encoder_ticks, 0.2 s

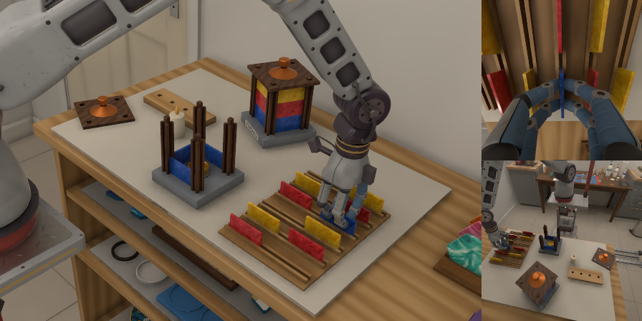R joints 31 53 90 0 37 -31, 739 -315 912, 0 0 -100, 100 0 0, 0, tips 18 -7 146, 18 9 146, -18 8 146, -18 -7 146. Torso joints 534. Camera -44 -733 1624, 62 54 -57, 68 -73 5
2398,2646,3077,2051,2472,1696,0,18,-7,146,18,9,146,-18,8,146,-18,-7,146,534

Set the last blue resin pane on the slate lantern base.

2396,2624,3084,2051,2487,1709,0,18,4,141,18,-8,139,-18,-7,139,-18,9,139,534
